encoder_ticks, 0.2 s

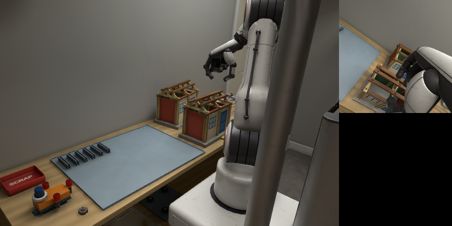R joints 62 9 91 11 81 -95, 422 -406 335, -4 5 -100, 100 3 -4, 34, tips 21 28 162, 22 105 163, 9 62 105, -14 57 94, -30 55 84. Torso joints 580. Base. Camera -208 623 616, 63 -69 -36, -73 -68 4
2749,2148,3088,2176,2975,966,34,21,28,162,22,105,163,9,62,105,-14,57,94,-30,55,84,580,0,0,2048

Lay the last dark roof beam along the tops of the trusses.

2749,2149,3085,2170,2982,967,34,21,28,162,22,105,163,9,62,105,-14,57,94,-30,55,84,580,0,0,2048
